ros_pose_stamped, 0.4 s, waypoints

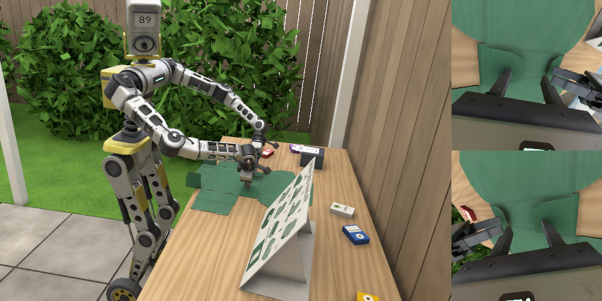R 546 -55 46, 0 57 -83, 0 -83 -57, 60. L 547 45 44, -1 -57 -82, 0 -82 57, 60. Base. Camera 742 -1380 749, -21 90 -39, 97 25 5
right_pose: {position: {x: 0.5459, y: -0.0549, z: 0.0456}, orientation: {x: -0.955, y: 0.001, z: 0.000, w: 0.296}}
right_gripper: {position: 0.0600}
left_pose: {position: {x: 0.5470, y: 0.0447, z: 0.0441}, orientation: {x: 0.955, y: -0.002, z: -0.003, w: 0.296}}
left_gripper: {position: 0.0604}
base: {forward: 0.0000, left: 0.0000, turn_left: 0.000}

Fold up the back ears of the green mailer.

right_pose: {position: {x: 0.5464, y: -0.0541, z: 0.0405}, orientation: {x: -0.954, y: 0.002, z: 0.000, w: 0.301}}
right_gripper: {position: 0.0601}
left_pose: {position: {x: 0.5469, y: 0.0434, z: 0.0390}, orientation: {x: 0.953, y: -0.002, z: -0.003, w: 0.302}}
